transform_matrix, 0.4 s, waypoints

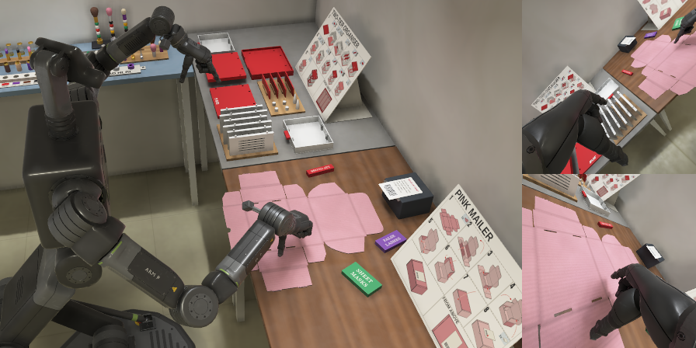R 558 -76 844, 6 5 -100, 74 67 8, 72, tips 15 -12 123, 16 105 124, 6 44 74, -10 40 66, -21 39 60. L 390 442 1093, 1 -1 -100, -97 24 -1, 72, tips 15 12 123, 16 -106 124, 6 -44 74, -10 -40 66, -21 -39 60. Base. Camera 180 -1197 2088, 19 74 -65, 97 -24 1
right matrix: -0.668 0.742 0.056 0.558 0.744 0.666 0.052 -0.076 0.001 0.076 -0.997 0.844; gripper: 0.072; thumb: 0.015 -0.012 0.123; index: 0.016 0.105 0.124; middle: 0.006 0.044 0.074; ring: -0.010 0.040 0.066; little: -0.021 0.039 0.060
left matrix: -0.237 -0.971 0.006 0.390 -0.971 0.237 -0.009 0.442 0.007 -0.008 -1.000 1.093; gripper: 0.072; thumb: 0.015 0.012 0.123; index: 0.016 -0.106 0.124; middle: 0.006 -0.044 0.074; ring: -0.010 -0.040 0.066; little: -0.021 -0.039 0.060
base: 0.000 0.000 0.000

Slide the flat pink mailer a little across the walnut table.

right matrix: -0.668 0.742 0.058 0.558 0.744 0.666 0.051 -0.076 0.000 0.078 -0.997 0.838; index: 0.016 0.106 0.124
left matrix: -0.511 -0.859 0.013 0.425 -0.859 0.511 -0.023 0.360 0.013 -0.023 -1.000 1.038
